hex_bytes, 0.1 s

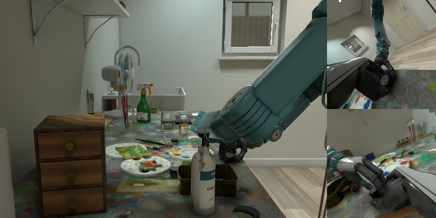R 233 350 999, -43 43 -79, -88 0 48, 26, tips 15 18 125, 15 75 126, 6 43 74. L 225 340 993, 18 92 33, -53 38 -76, 24, tips 14 -27 123, 25 -70 125, 6 -62 125. Camera 1122, 0 17 99, 100 0 0

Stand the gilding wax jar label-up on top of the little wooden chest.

800800800800800800D257FF82F8008017DA803800800800800800800800800800E72800800800800800800800800800
